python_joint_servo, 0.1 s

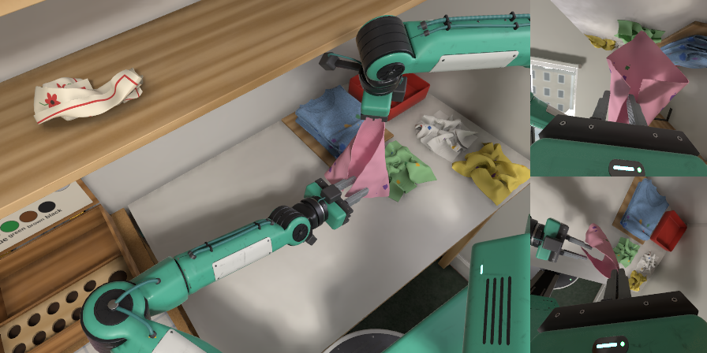R joints 142 30 -103 100 119 -109 -159, 488 -165 397, 18 -30 -94, 65 -68 34, 1. L joints 102 30 -107 122 120 5 -27, 456 -127 193, 5 -98 -18, 100 5 0, 32. Torso joints 474. Base. Camera 134 279 938, 52 -26 -81, -53 -84 -7
right.servo_j([2.478, 0.527, -1.802, 1.749, 2.069, -1.894, -2.776])
right.gripper.move(0.001)
left.servo_j([1.774, 0.530, -1.864, 2.122, 2.090, 0.080, -0.463])
left.gripper.move(0.032)
torso.move(0.474)
base.move(0.000, 0.000, 0.000)

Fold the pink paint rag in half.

right.gripper.move(0.000)
left.servo_j([1.741, 0.549, -1.863, 2.131, 2.065, 0.076, -0.475])
